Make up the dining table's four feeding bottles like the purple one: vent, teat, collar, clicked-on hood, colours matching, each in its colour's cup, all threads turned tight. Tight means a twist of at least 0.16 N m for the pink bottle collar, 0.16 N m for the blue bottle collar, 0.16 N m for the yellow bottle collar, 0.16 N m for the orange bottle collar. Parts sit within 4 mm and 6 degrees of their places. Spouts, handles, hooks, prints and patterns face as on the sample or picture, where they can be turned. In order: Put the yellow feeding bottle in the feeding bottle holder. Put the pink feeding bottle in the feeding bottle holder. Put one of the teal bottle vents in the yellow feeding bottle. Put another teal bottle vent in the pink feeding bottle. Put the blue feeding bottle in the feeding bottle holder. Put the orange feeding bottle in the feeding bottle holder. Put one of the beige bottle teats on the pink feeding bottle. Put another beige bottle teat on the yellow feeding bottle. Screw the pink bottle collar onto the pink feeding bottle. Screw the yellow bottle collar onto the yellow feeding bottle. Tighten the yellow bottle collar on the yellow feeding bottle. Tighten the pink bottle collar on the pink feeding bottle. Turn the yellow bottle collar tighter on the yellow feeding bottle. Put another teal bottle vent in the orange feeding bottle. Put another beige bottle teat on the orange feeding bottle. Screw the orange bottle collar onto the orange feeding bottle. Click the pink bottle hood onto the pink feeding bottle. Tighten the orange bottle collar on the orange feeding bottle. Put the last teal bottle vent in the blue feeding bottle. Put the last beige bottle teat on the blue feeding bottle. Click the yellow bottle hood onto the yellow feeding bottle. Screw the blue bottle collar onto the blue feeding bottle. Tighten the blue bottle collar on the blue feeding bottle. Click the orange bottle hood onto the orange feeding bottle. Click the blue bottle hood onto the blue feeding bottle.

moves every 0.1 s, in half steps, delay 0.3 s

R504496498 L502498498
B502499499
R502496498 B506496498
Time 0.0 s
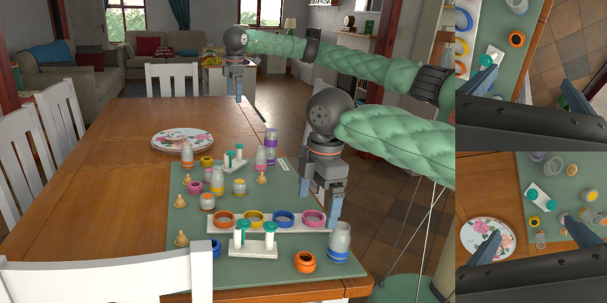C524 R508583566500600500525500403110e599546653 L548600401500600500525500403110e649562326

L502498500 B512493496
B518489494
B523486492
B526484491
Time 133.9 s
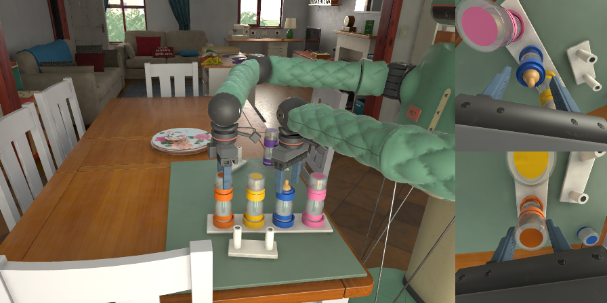C524 R499617459500600500525500403051e532556582 L544620460500600500431501427069e600551348

R502536502 L552482432498462500500e570498448
R500538502 L560496418500462500500e588506440
R500534502 L562500414500460500500e598516436
R500520502 L562500414500460498500e602516440
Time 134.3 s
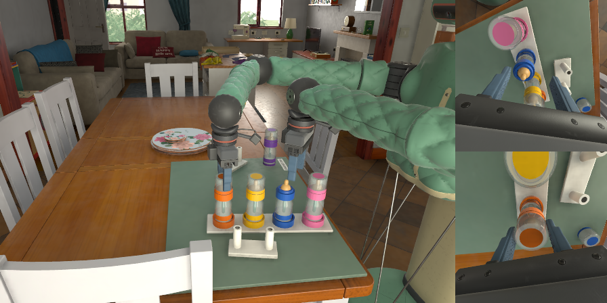C524 R499619459499600500525500403051e532557581 L550606453500600500458500409069e608546342

R502504504 L560500418500462498500e602516448
R502492504 L554498430500464500500e592512460
R502484504 L548496442498462500500e576512470
R504482504 L534494462498460500500
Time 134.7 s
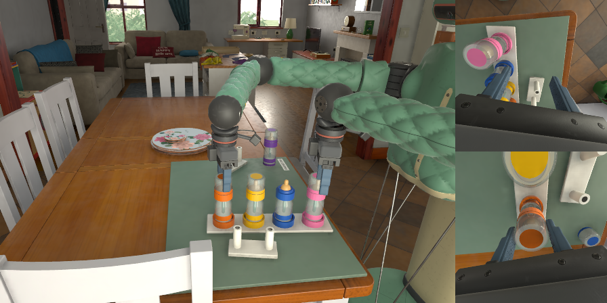C524 R499619459499600500525500403051e532557581 L561606437499600500483500401069e630547328

L520496482500464500500
R502496504 L508496494500478498500
hold
hold
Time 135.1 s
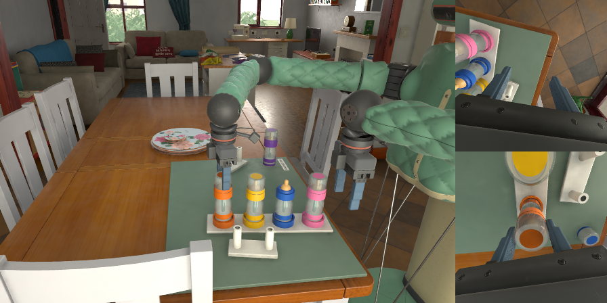C524 R499617459500600500525500403051e532556582 L572606421500600500516500401069e648549321

L502500502
hold
hold
hold
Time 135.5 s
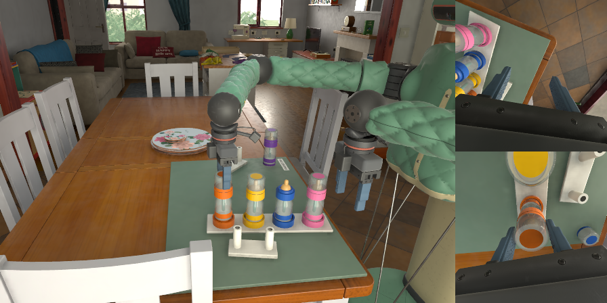C524 R499617459500600500525500403051e532556582 L573606420500600500525500403069e649550320

L504498502
hold
hold
hold
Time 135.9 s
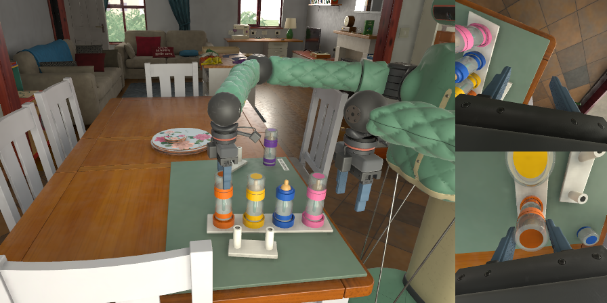C524 R499617459500600500525500403051e532556582 L573606420500600500525500403069e650550320

R502504502
R502510502500500500516
hold
hold
hold
